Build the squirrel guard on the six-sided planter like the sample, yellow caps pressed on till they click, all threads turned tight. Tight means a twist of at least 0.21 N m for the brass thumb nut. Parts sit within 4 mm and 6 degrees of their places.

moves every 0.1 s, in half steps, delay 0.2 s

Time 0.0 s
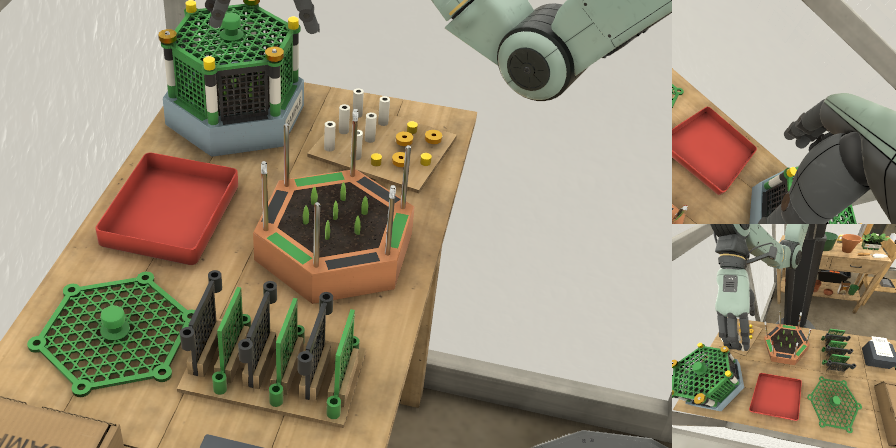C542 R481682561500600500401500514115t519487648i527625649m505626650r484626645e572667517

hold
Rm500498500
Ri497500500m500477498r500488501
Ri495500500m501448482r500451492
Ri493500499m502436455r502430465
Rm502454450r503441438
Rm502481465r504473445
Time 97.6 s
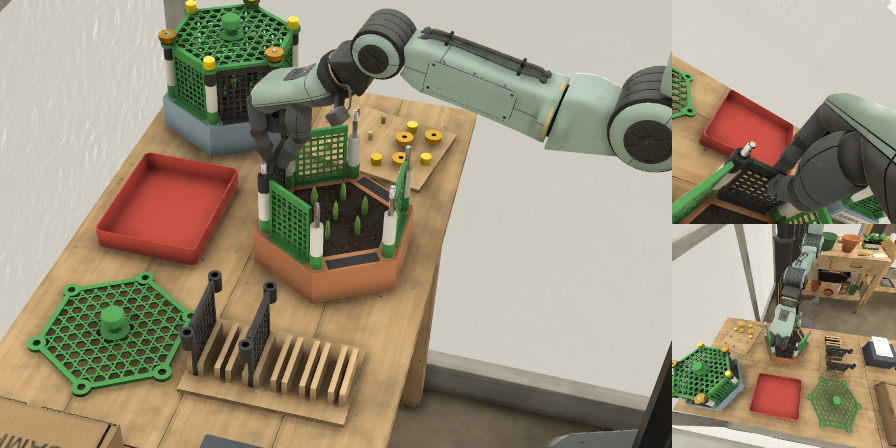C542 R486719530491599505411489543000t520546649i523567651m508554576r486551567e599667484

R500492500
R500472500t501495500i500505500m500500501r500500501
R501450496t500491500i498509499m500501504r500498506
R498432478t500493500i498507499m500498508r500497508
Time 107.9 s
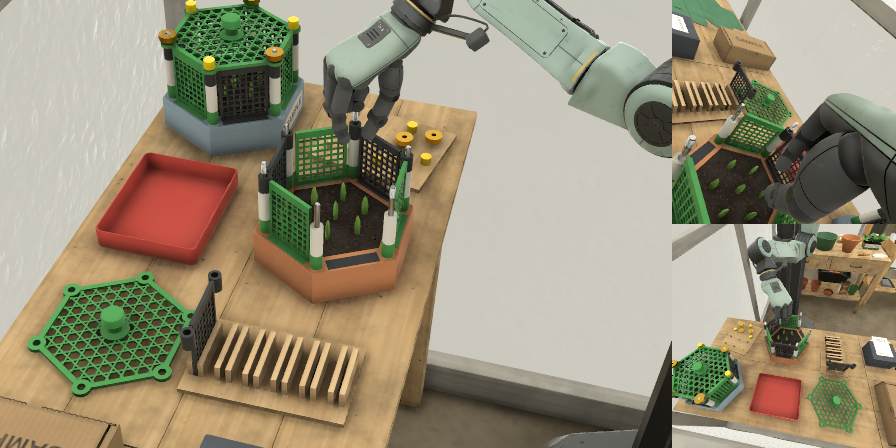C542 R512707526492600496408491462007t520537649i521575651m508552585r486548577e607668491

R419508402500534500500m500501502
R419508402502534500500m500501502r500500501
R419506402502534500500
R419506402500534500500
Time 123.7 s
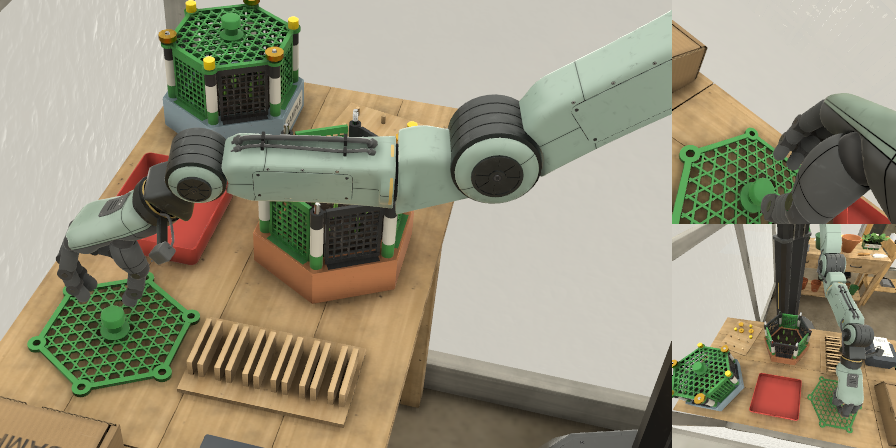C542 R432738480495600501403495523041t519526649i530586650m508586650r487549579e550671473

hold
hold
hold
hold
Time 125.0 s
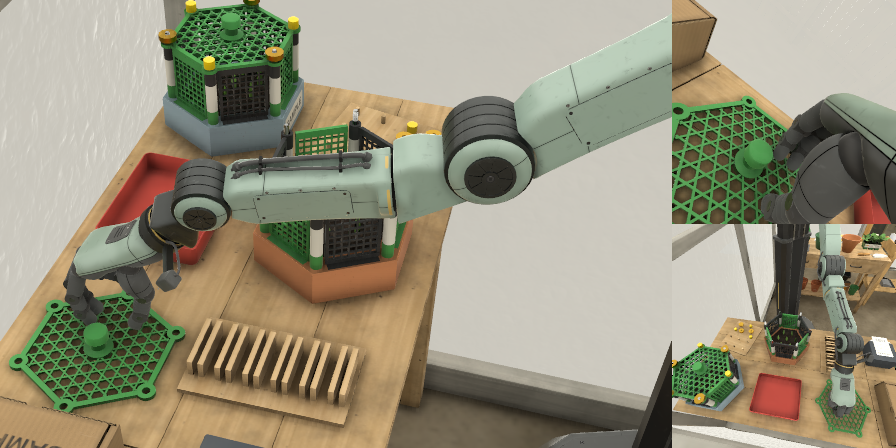C542 R432750480495600501403495522041t519526649i530586650m508586650r487549579e549672473

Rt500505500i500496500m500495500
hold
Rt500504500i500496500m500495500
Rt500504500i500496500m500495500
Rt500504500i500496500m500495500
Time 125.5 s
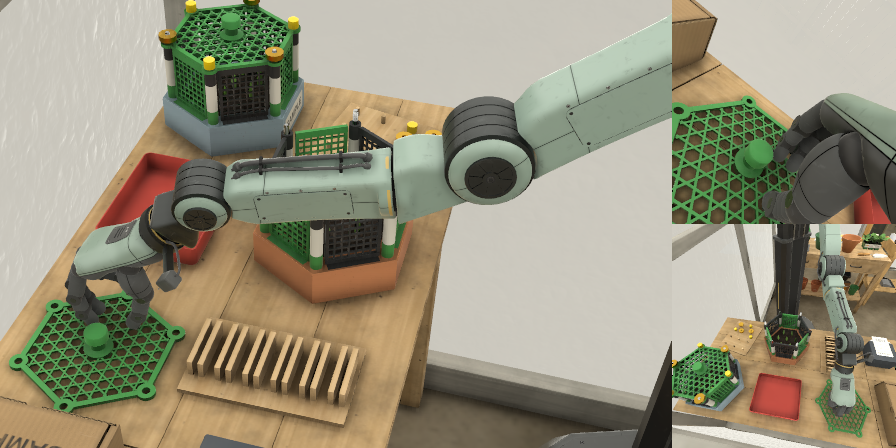C542 R432750480495600501403495522033t520530649i530583650m508582650r487549579e549672473

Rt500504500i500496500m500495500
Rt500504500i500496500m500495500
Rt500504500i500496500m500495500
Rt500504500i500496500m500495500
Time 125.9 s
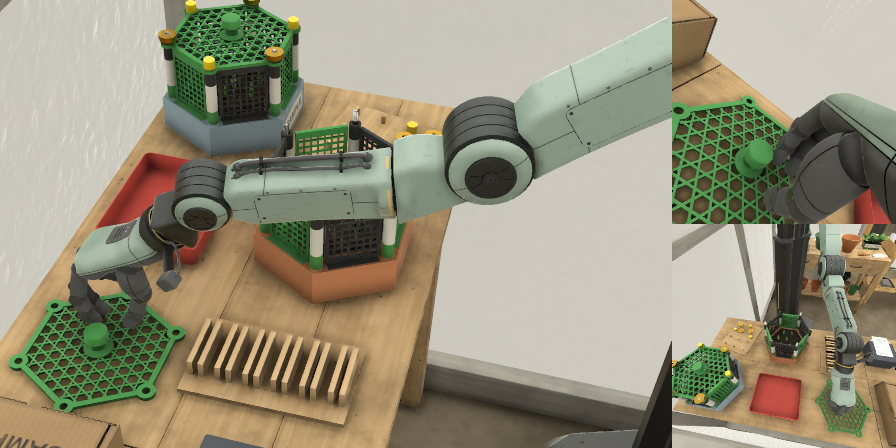C542 R432750480495600501403495522024t520535649i530579650m508576650r487549579e549672473

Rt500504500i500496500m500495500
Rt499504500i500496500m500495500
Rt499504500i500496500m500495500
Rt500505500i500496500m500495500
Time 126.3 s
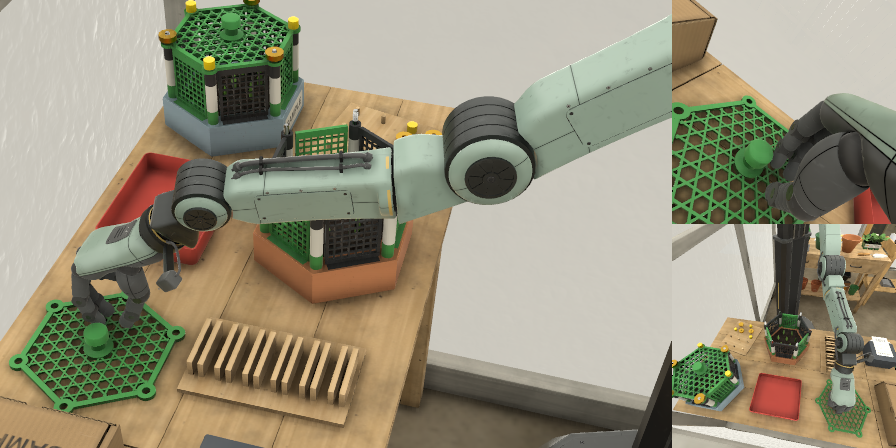C542 R432750480495600501403495522013t520540649i530574650m508570650r487549579e549672473

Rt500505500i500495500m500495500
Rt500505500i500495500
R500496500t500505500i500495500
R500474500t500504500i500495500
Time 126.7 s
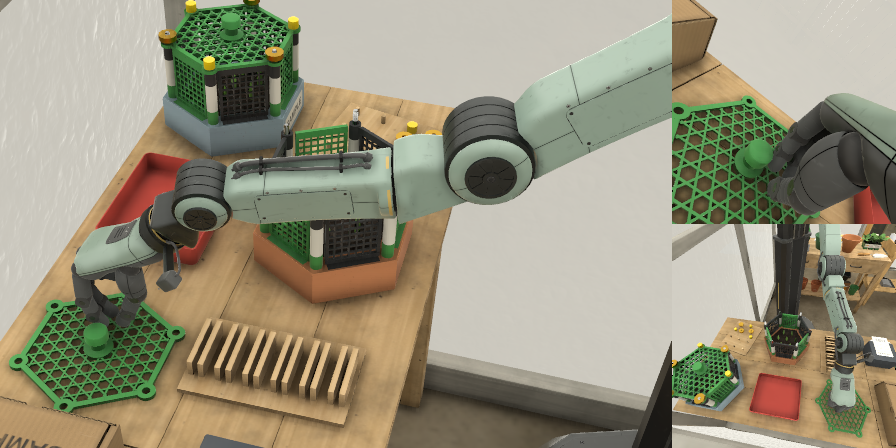C542 R432750480495600501403495522002t520545649i530568650m508564650r487549579e549672473

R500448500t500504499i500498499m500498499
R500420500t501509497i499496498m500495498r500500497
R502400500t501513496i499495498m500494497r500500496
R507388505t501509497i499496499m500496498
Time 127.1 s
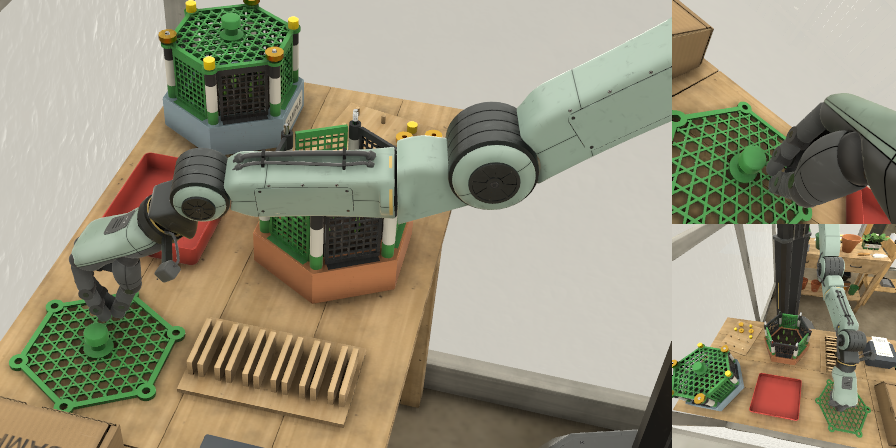C542 R432744480495600501403495522000t520549649i531563650m508562650r487549579e551675473

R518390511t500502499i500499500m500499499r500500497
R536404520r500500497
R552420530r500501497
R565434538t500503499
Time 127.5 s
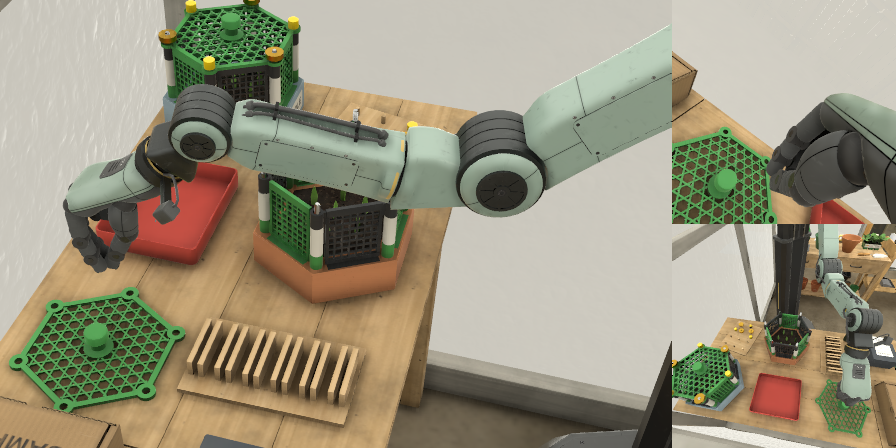C542 R434721481494600501403494522000t520551648i531563650m508561650r487549575e553677474

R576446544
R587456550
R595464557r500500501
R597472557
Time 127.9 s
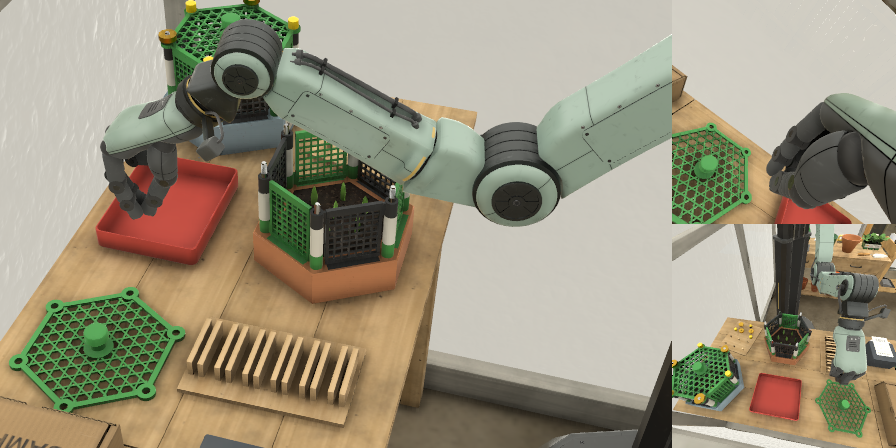C542 R448705489494600501403494522000t520550648i531563650m508562649r487550572e560685478

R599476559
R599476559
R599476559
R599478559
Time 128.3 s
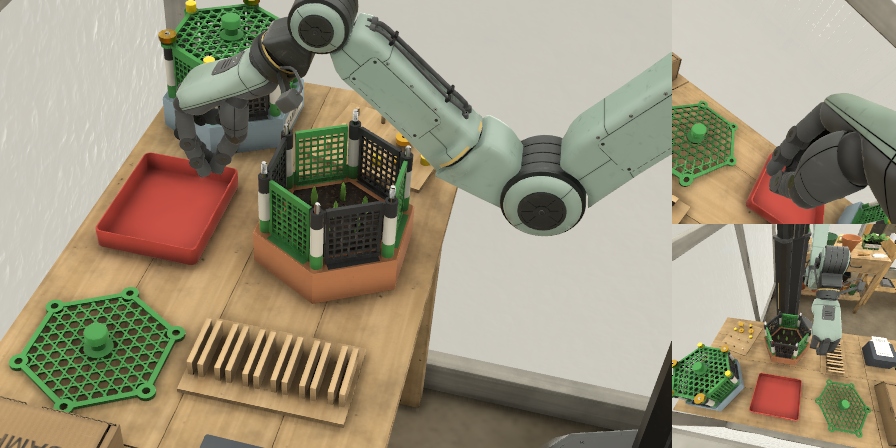C542 R470698502494600501403494522000t520550648i531563650m508562649r487550573e571693483

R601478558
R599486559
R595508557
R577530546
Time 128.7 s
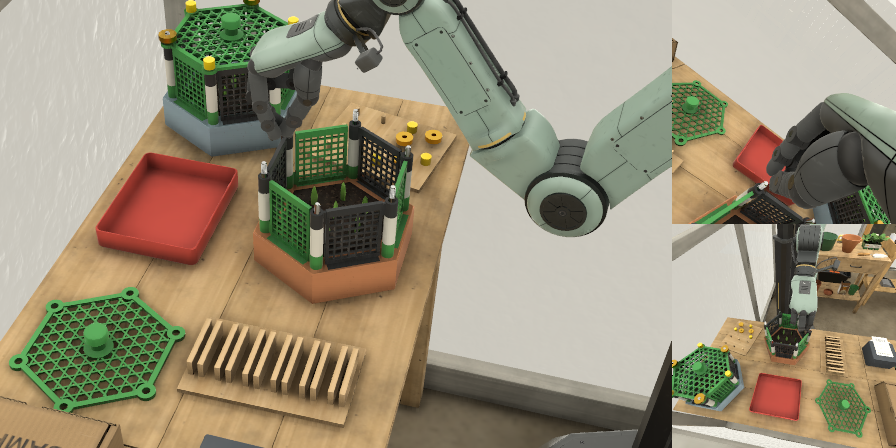C542 R492692514494600501403494522000t520550648i531563650m508562649r487550573e581698489

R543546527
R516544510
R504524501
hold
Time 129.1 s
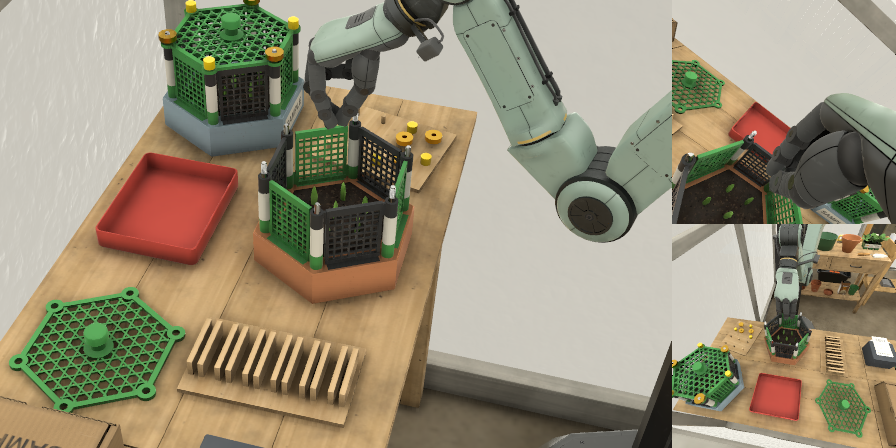C542 R508697524494600501403494522000t520550648i531563650m508562649r487550573e593704491

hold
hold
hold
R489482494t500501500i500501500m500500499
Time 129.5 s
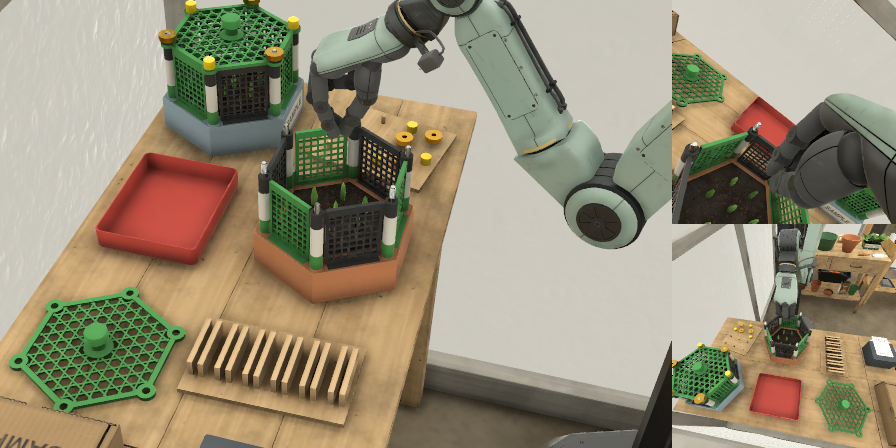C542 R508700524495600501403495522000t520550648i531563650m508562649r487550573e595705491

R473468484t500492501i501509501m500509501r500499502
R444490469t500483501i503521502m501519502r500499505
R417524453t500478500i500519500m500521500r500499506
R406542445t500483499i499514499m500516499
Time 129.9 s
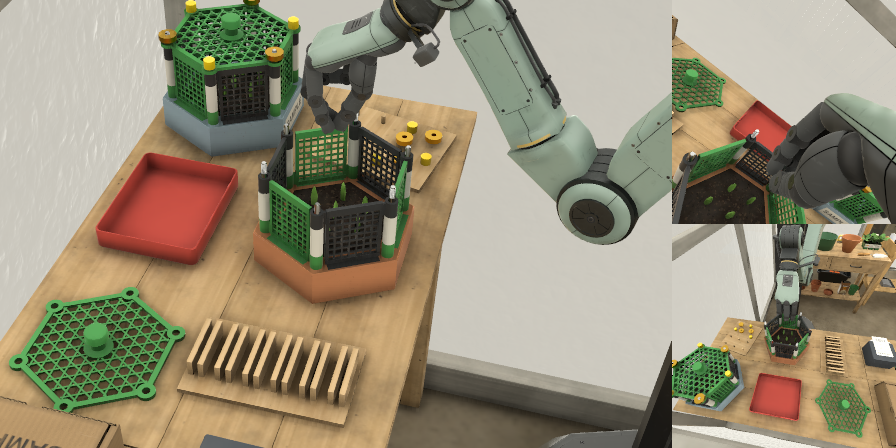C542 R506697523495600501403495522000t520549649i531565650m508564649r487550574e591703491

R403546443
R406546445m500503500
R406546447
R406548445
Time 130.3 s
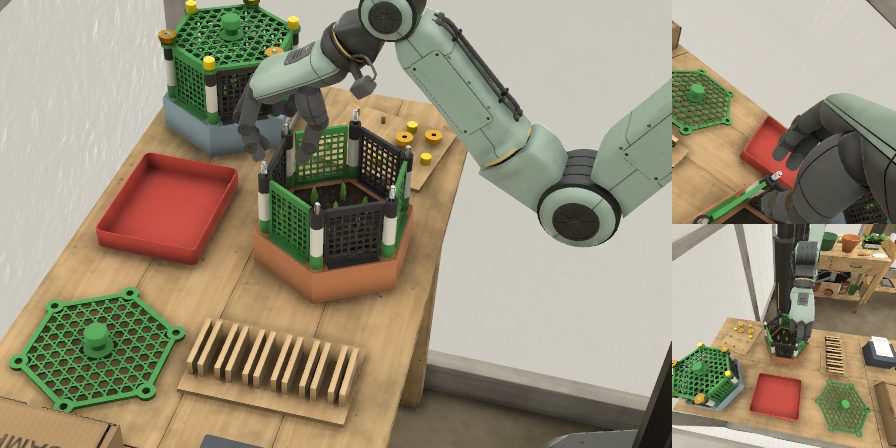C542 R486704511496600501403496522039t520527648i531585650m508586649r487549580e583700486

R405548443
R406548445501502504500
R408546446
R412544448
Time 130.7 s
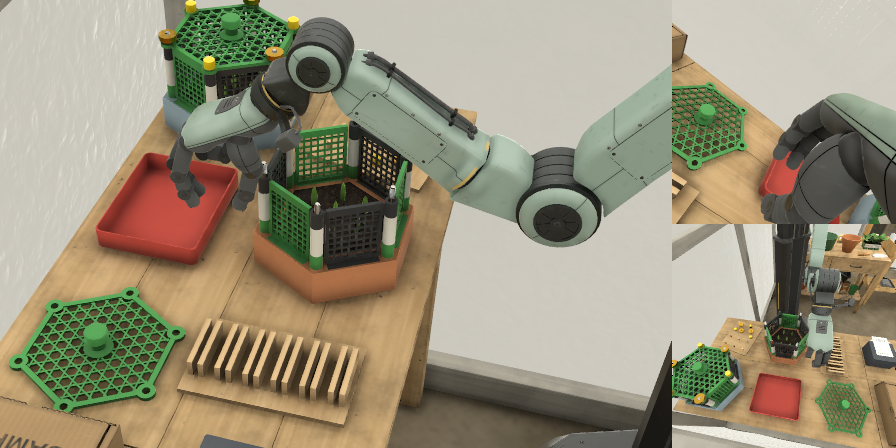C542 R465715499496600501403496522041t520526648i531586650m509586649r487549580e574695481

R419540453
R428540459
R441540465
R448540468
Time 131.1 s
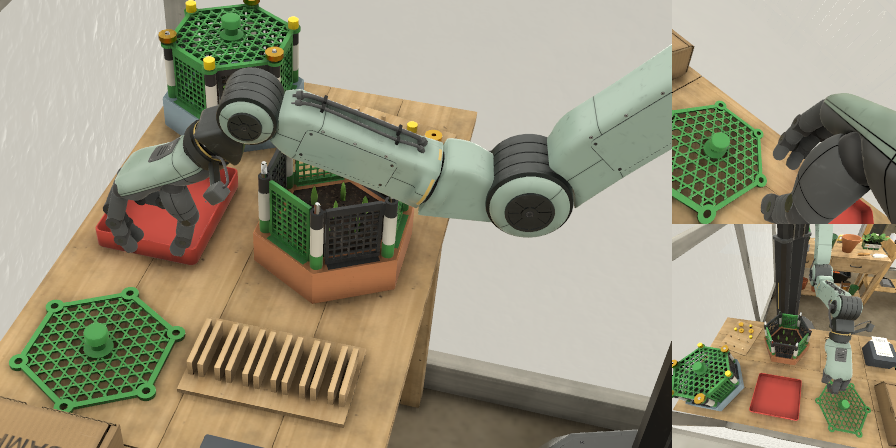C542 R446724488496600501403496523041t520526648i531586650m509586650r487549580e562686476

R458544477
R475552486
R491546493
R498524500
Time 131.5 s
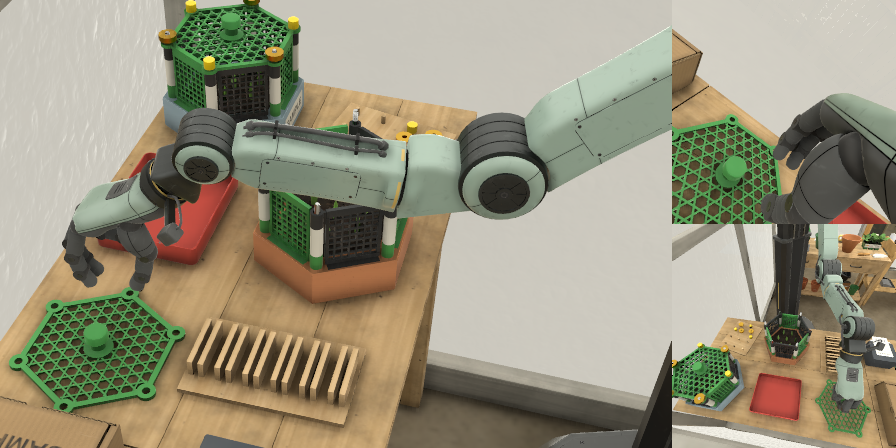C542 R434734481496600501403496523041t520526648i531586650m509586650r487549580e553677473

hold
hold
hold
R494474491
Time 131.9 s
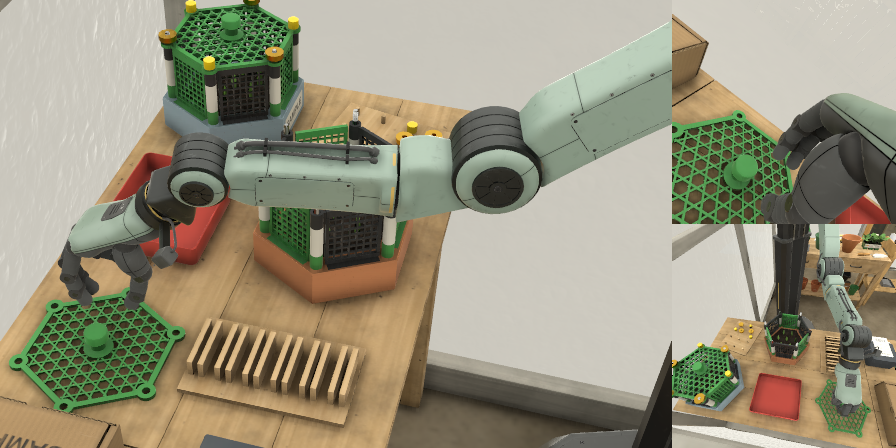C542 R432740480495600501403495523041t520526648i531586650m509586650r487549580e551675473

R488450478
R480462465
R479492459
R485504472
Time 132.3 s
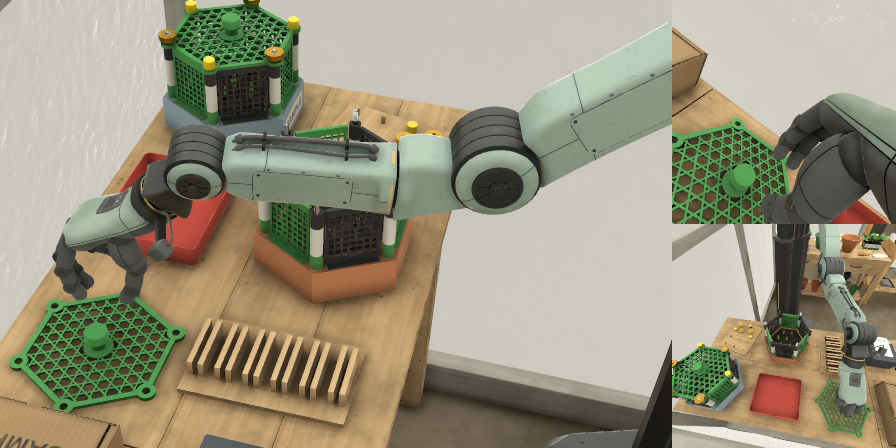C542 R431734478494600501403494523041t520526648i531586650m509586650r487549580e551675472

hold
hold
hold
R502500500
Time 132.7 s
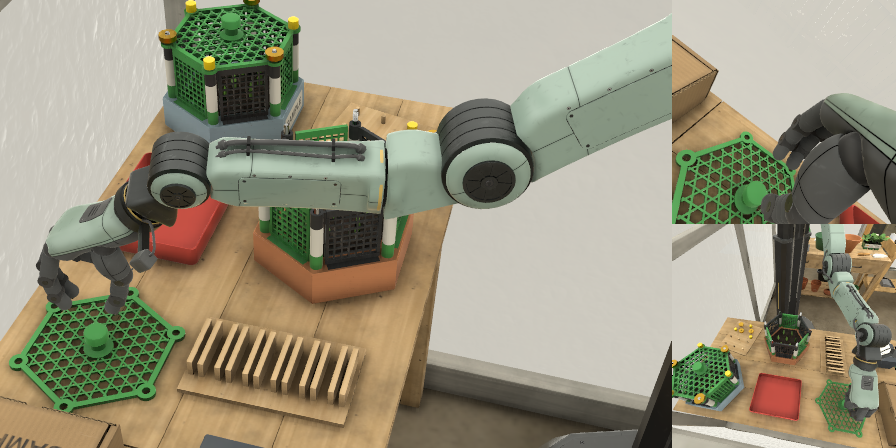C542 R428733472495600501403495523041t520526648i531586650m509586650r487549580e547670469

R500510498e500508500
R500526498e498522500
R500536500e498534500
R500532500e500536500
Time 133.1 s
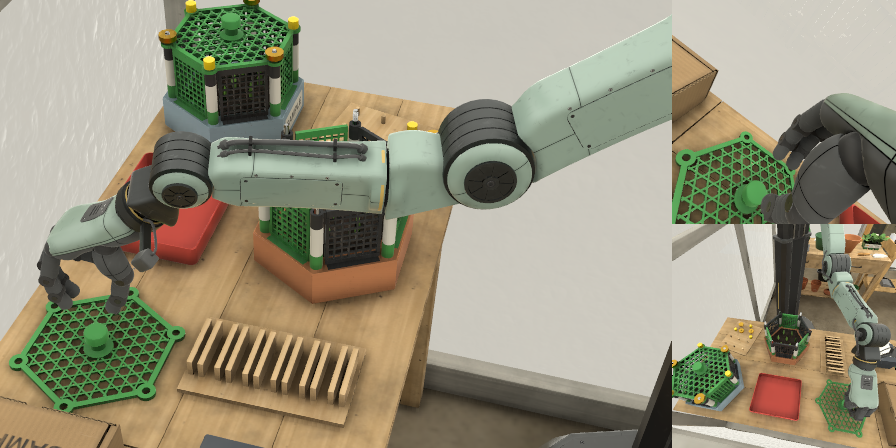C542 R428734472495600501403495523041t520526648i531586650m509586650r487549580e547671469

R500518500e500524500
Re498508500
hold
hold
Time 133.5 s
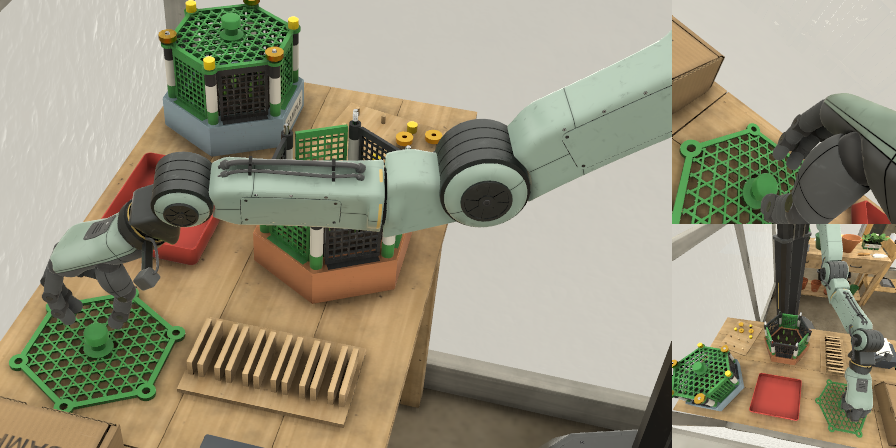C542 R428741472495600501403495523041t520526648i531586650m509586650r487549580e547677469

hold
R500518500
R500536500
R500542500
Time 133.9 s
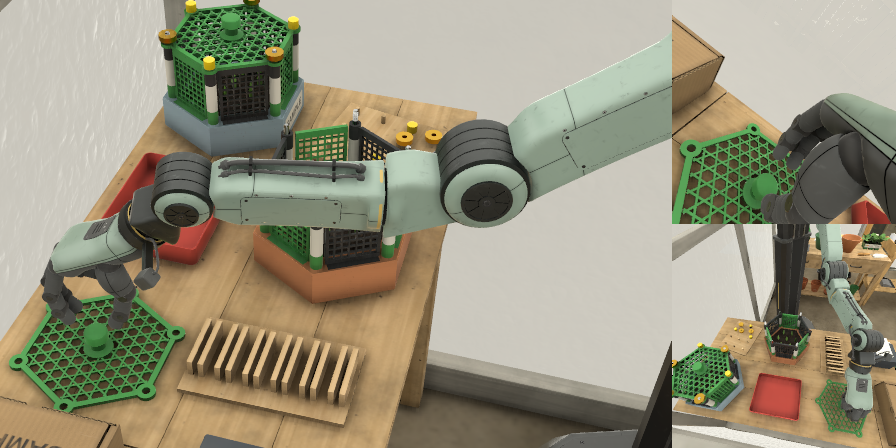C542 R428741472495600501403495523041t520526648i531586650m509586650r487549580e547677469

R500538500
R500522500
R500506500
hold
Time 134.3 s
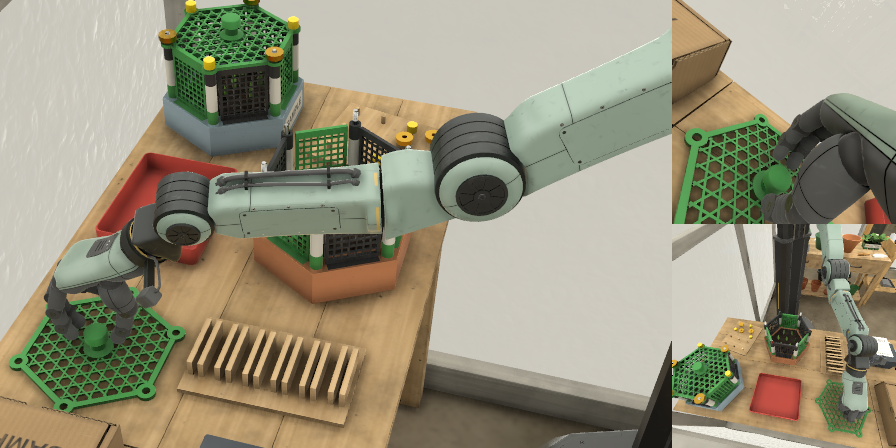C542 R428749472495600501403495523041t520526648i531586650m509586650r487549580e545675469

hold
Rt500501500i500499500m500499500
Rt500505500i500495500m500496500
Rm500496500
Ri500495500m500496500
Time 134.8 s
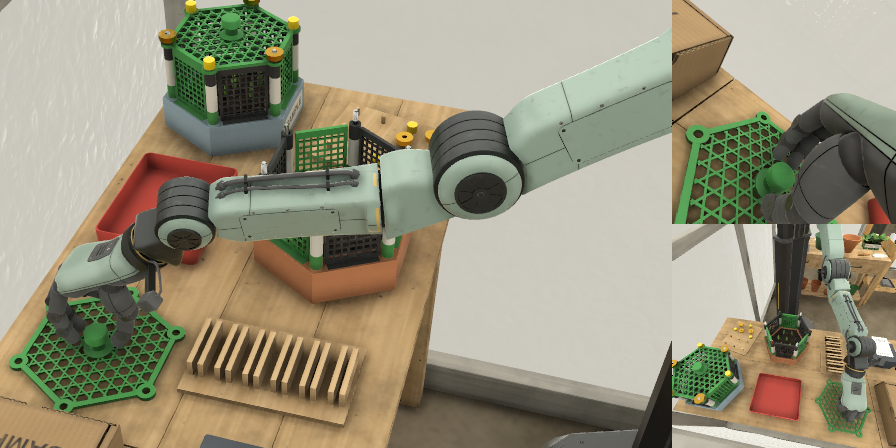C542 R428750472495600501403495523041t520526648i531586650m508586649r487549580e545674469

Rt500503500i500495500m500496500
Ri500495500m500496500
Rt499503500i500495500m500496500
Ri499500500m500496500
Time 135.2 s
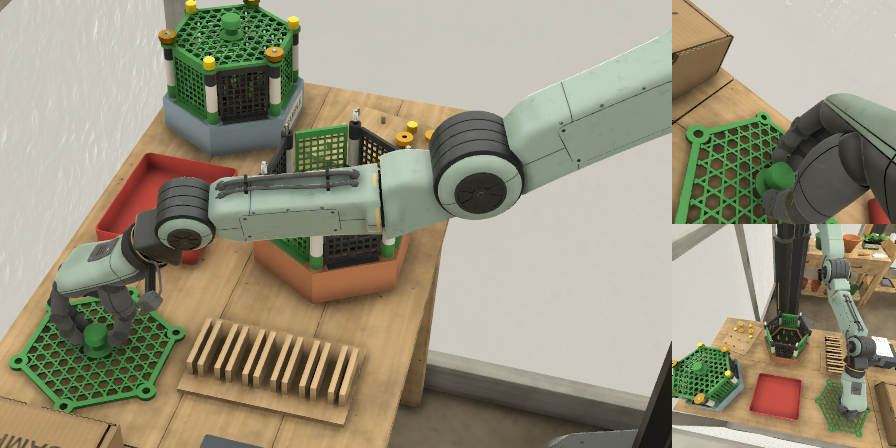C542 R428750472495600501403495523030t520531648i531580650m508581650r487549580e545674469

Rt500498500i500501500m500495500
Rt500502500i500497500m500499500
Rt501508499i500494499m499498499r500500497
Rt501510498r500500496
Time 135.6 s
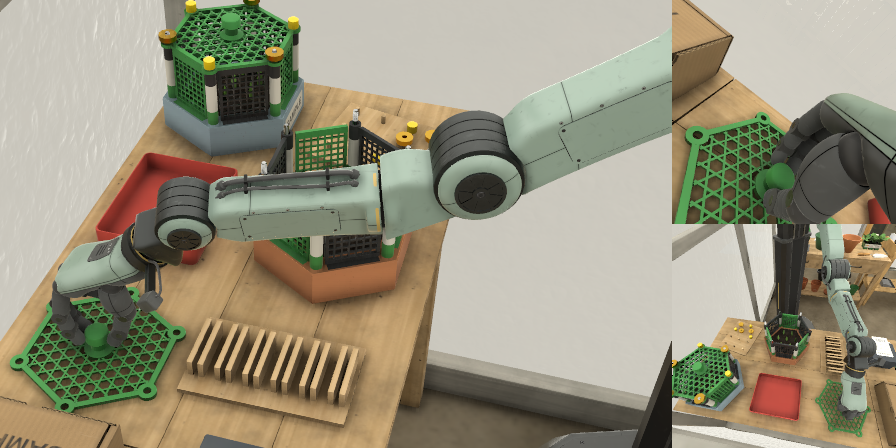C542 R428750472495600501403495523027t519532649i531578650m509577650r487549580e545674469

R500496500t500508498
R500472500t500508498m500497499r500500497
R500442500t501509498i499494498m500496498r500500497
R500412500t501510498r500500497
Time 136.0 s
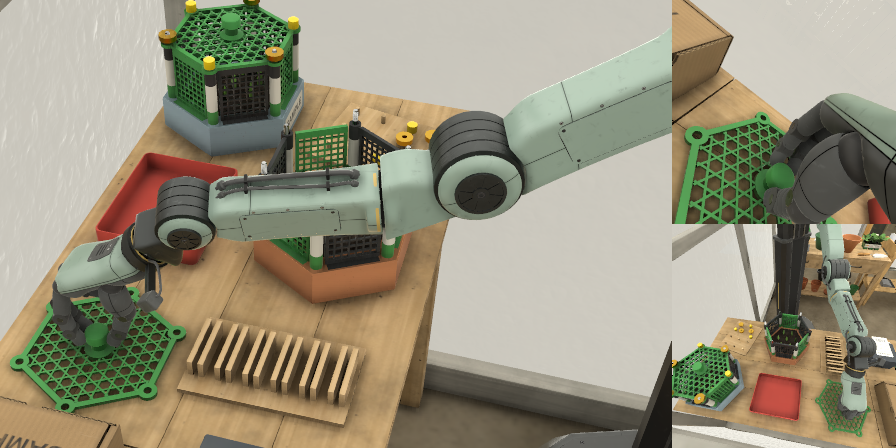C542 R428750472495600501403495523024t520533648i531576650m508577650r487549576e545675469

R502392502t501512497i499493498m500495498r500500497
R511386506t502514496m500495498r500501497
R523392514r500501497
R536408524t502515497i498491498m500494498r500501497
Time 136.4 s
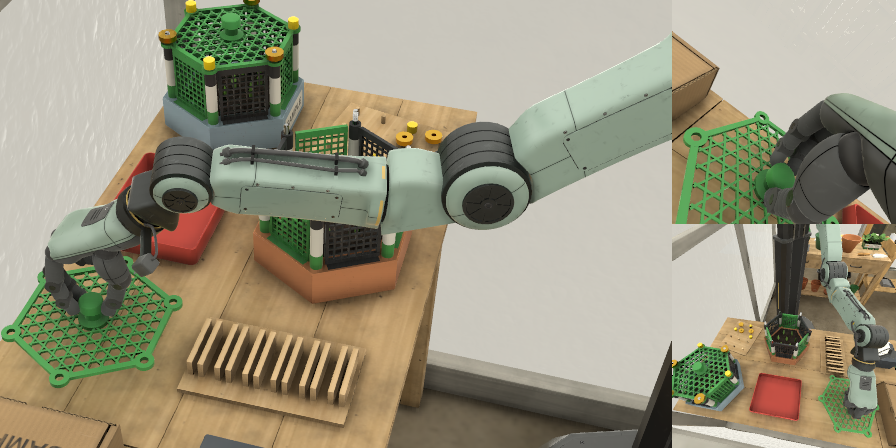C542 R428732472494600501403494523024t519533648i531576650m508576649r487549572e548678469

R550424534m500493498
R562438542r500501498
R573448549
R584458555
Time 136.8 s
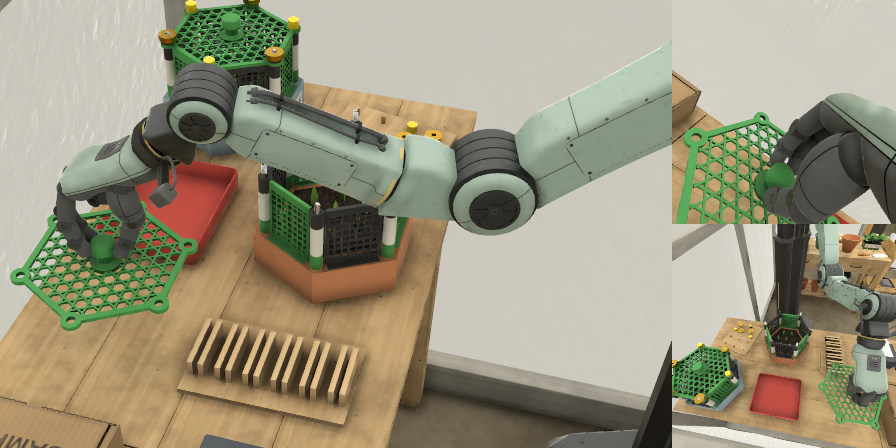C542 R436711477494600501403494523023t519534649i531576650m508576649r487550569e552683472

R593466561
R598472565
R601476568
R603476568
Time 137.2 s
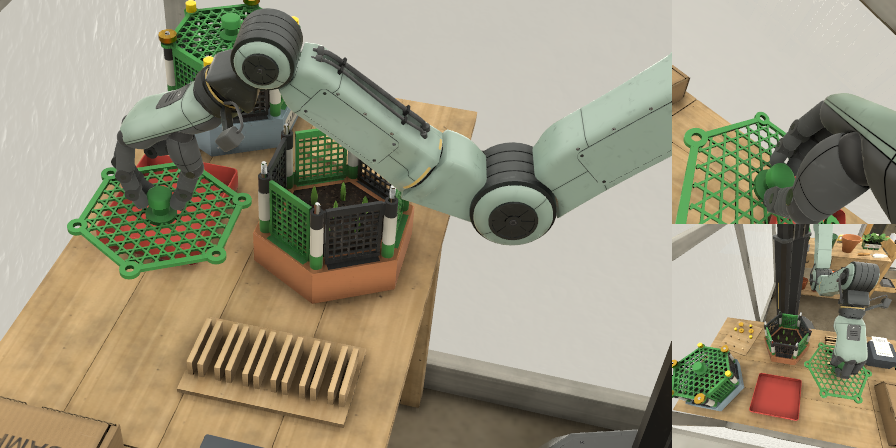C542 R454701489493600501403493523023t519533649i531576650m508576650r487551568e560692478

R603476568
R603476568
R603478568
R600480566
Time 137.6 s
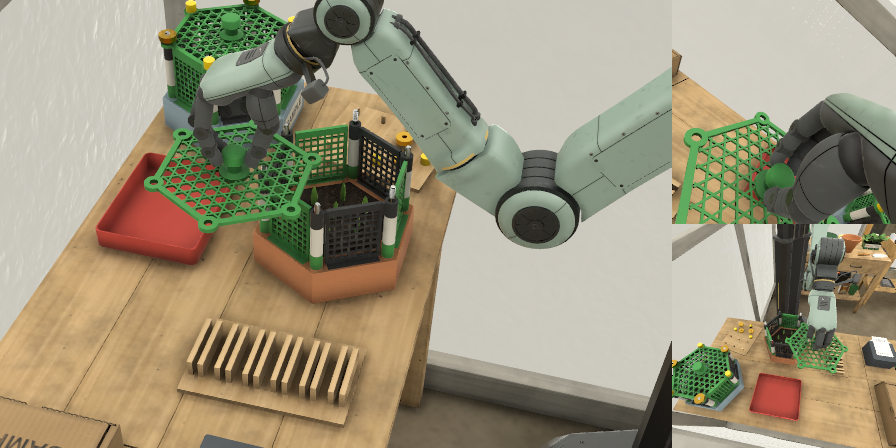C542 R477695504493600501403493523023t519533649i531576650m508576650r487551568e571700485

R598494567
R594514563
R564538544
R532552521
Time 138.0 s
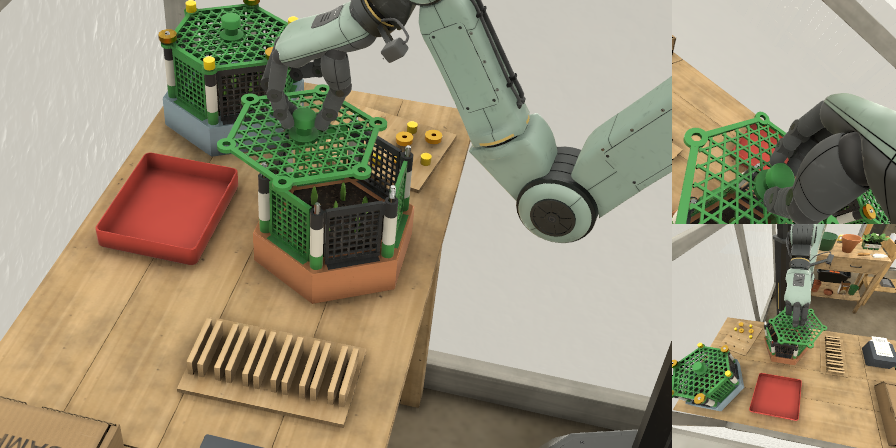C542 R499692518494600501403493523023t519533649i531576650m508576650r487551568e581704493

R509538507
hold
hold
hold
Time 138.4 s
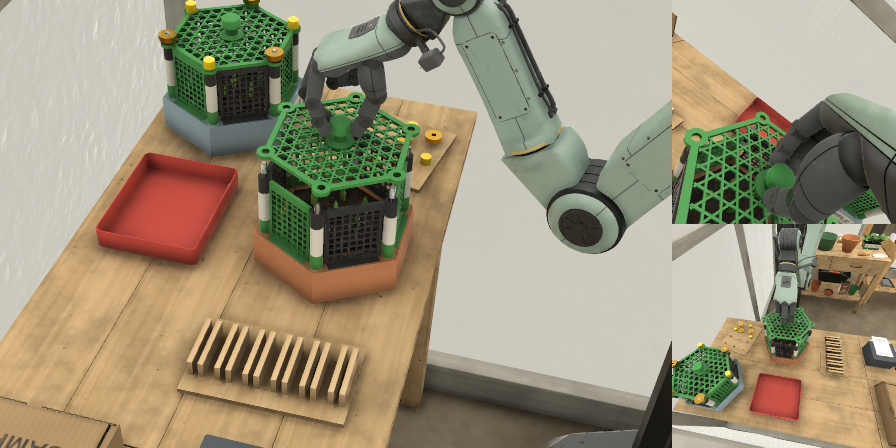C542 R508700524494600501403494523023t519533649i531576650m508576650r487551568e591709493

R500508502498504498500
R498518502495506497500
R498520502
R500516502
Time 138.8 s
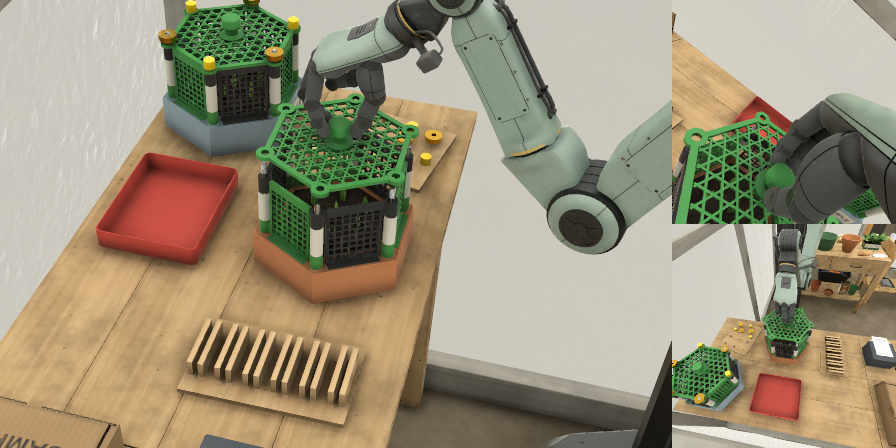C542 R508701524495600500403495524023t519533649i531576650m508576650r487551568e591710493

R502510500
hold
hold
hold
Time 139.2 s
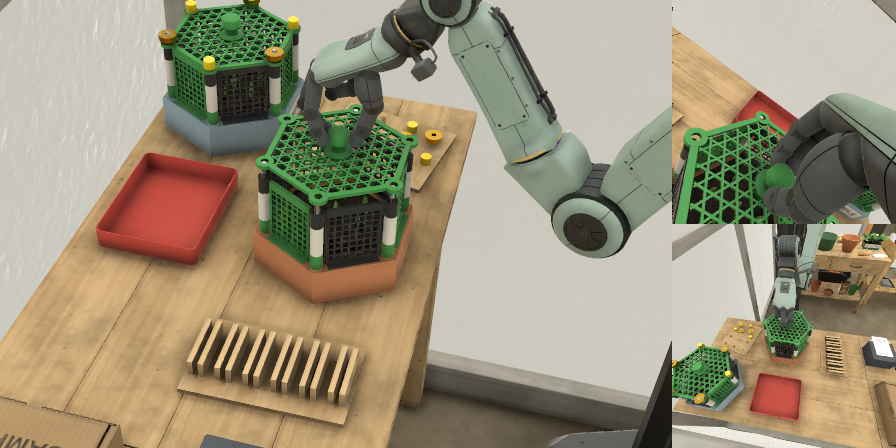C542 R508705525496600499403497525023t519533649i531576650m508576650r487551568e592710492

R500508500
R500518500
R500522498
R500518498
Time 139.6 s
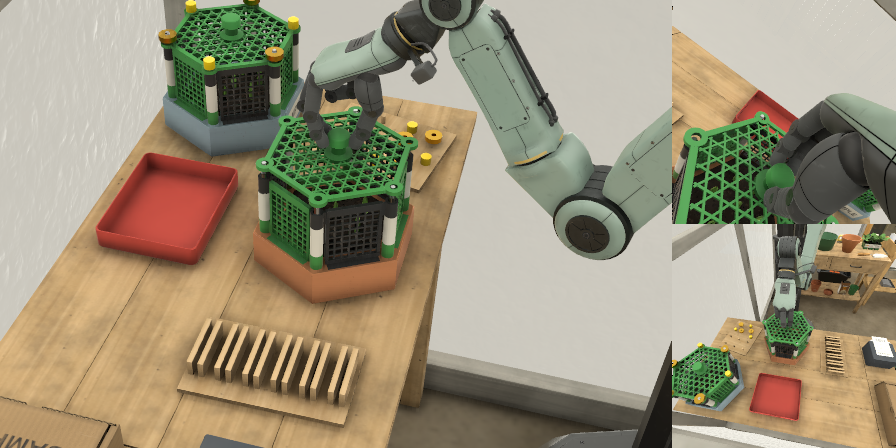C542 R508706525496600499403496525023t519533649i531576650m508576650r487551568e593711492

R500510500
hold
hold
hold
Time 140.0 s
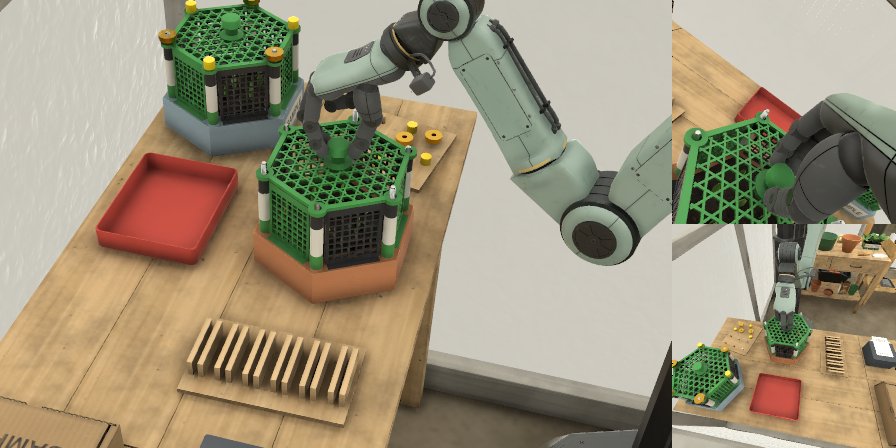C542 R508710525496600499403497525023t519533649i531576650m508576650r487551568e595712490

R500500500t501508498i499496499m500497499
Rt500499500i500499500m500499500
Ri500501500m500501500
R500494500
R500472500t500500499i500501500m500502500
R503454506500502500500t500499500i500501500
R520462535500508500500t500495500i500505500m500505500r500500501
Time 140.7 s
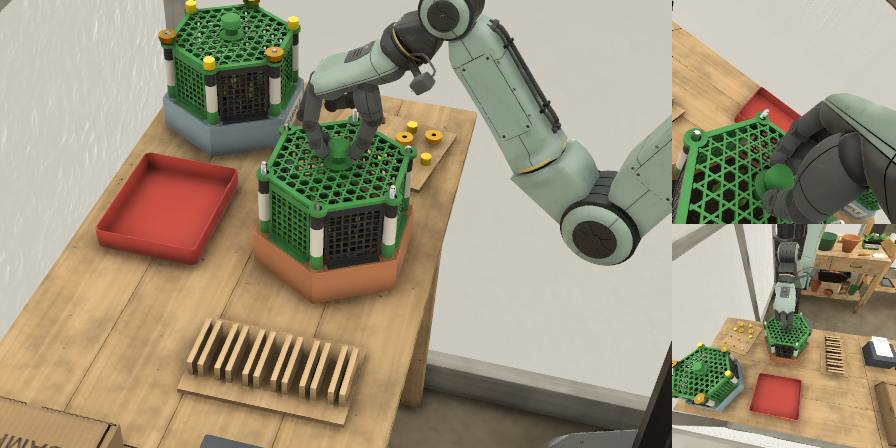C542 R508709525496600499403496525027t519531649i531577651m508577650r487551568e595712491

R540482568500516498500t500493500i500510499m500508500r500498506
R553502588500522498500t500495500i500508499r500499506
R557516598500524498500t500498500r500499507
R557526600500524498500r500499506
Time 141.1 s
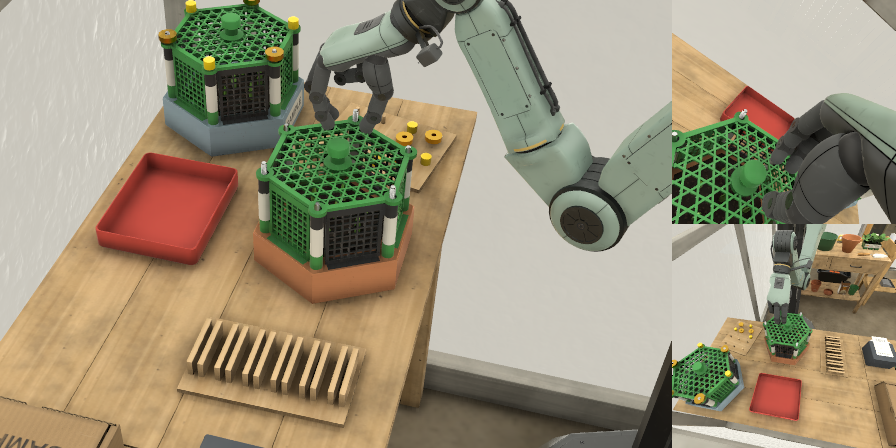C542 R512702532496600499405497532036t519527649i531582650m508582650r487550569e592709496

R555532598502524498500t500501500r500499505
R552544593502524498500
R549556587502524498500r500500502
R543574576502524498500
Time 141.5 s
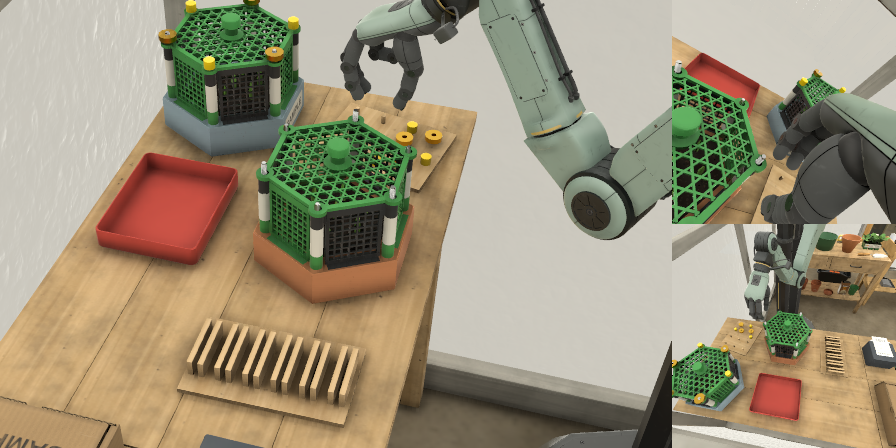C542 R525707554497600499413498549042t519525649i531586650m508586650r487548578e599710501

R535590561502524498500
R520604537502524498500
R511610516502524498500
R503594504502518498500
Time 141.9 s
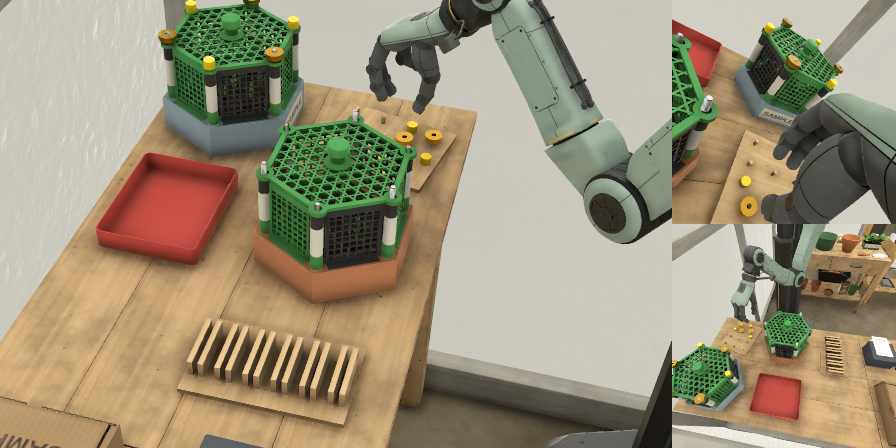C542 R534723572499600499423499564041t519526649i531587650m508586650r487548580e606713500

R500568498502510500500
R500536498
R500512498
R498500498502500500500
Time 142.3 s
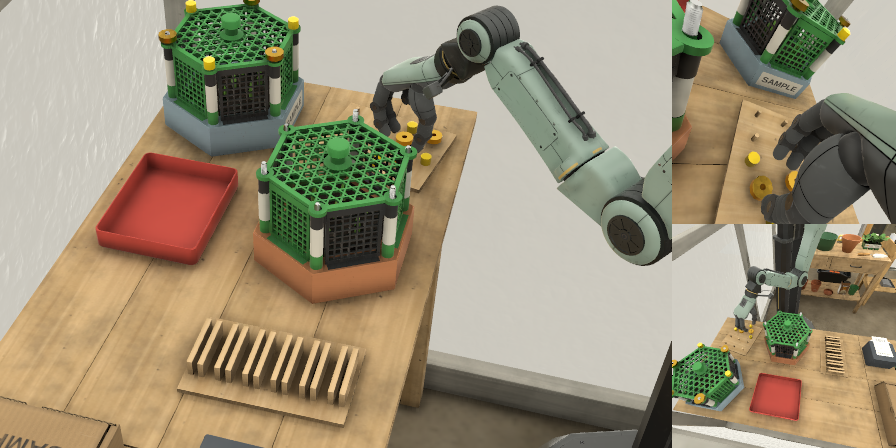C542 R536742574500600499432501573041t519526649i531587650m508586650r487548580e611716494

hold
hold
hold
hold
